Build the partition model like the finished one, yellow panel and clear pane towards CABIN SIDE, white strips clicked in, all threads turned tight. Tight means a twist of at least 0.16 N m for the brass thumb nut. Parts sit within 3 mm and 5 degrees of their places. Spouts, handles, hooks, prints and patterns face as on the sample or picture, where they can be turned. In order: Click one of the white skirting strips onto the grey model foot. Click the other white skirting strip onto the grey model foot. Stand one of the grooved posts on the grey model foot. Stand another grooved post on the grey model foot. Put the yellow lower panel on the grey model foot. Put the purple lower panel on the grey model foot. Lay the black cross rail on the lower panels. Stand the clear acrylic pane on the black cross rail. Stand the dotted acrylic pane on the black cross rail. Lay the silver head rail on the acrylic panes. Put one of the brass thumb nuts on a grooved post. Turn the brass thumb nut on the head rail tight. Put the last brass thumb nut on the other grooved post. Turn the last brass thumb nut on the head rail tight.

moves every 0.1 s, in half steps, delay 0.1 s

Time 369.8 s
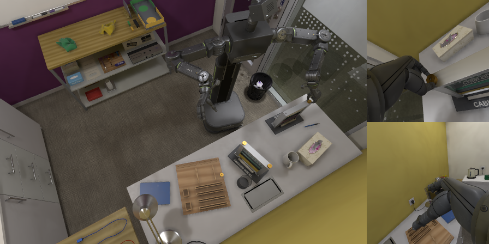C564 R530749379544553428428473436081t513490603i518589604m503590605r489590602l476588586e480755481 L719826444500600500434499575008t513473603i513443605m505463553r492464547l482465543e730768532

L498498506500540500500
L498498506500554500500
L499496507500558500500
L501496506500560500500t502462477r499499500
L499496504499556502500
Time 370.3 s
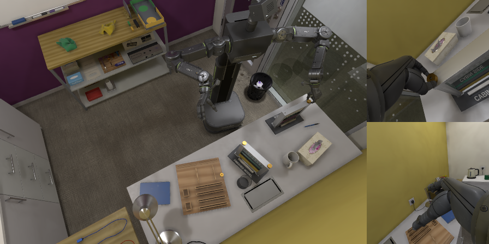C564 R530749379544553428428473436081t513490603i518589604m503590605r489590602l476588586e480755481 L719826444500600501460499592007t518472603i512443605m505463553r492464547l482465543e731765536

L500496503499540502500
Lt499465478i510545470
hold
hold
hold
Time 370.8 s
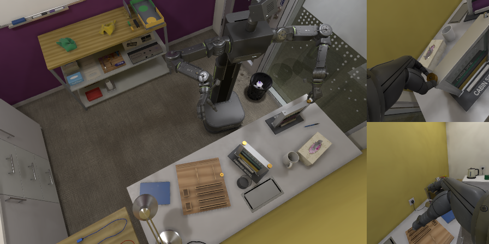C564 R530749379544553428428473436081t513490603i518589604m503590605r489590602l476588586e480755481 L719826445500600501481499598007t518471603i512442604m505463553r491464547l481465543e731762538

L500498503500520500500
L502498504500540500500t498465479i510546470
L503498503500554500500
L503496503500558500500
L503496500500560500500
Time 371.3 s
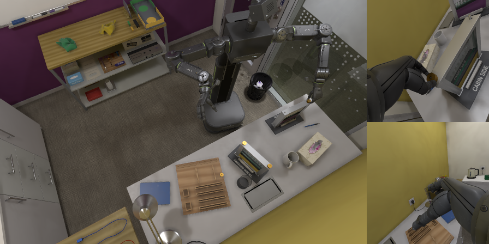C564 R530749379544553428428473436081t513490603i518589604m503590605r489590602l476588586e480755481 L719826445500600501498499600007t518471603i512441604m505463553r491464547l481465543e731762539

L503496500499558502500t497465479i510546469
L500496500499542502500
hold
hold
Lt496466479i510547469
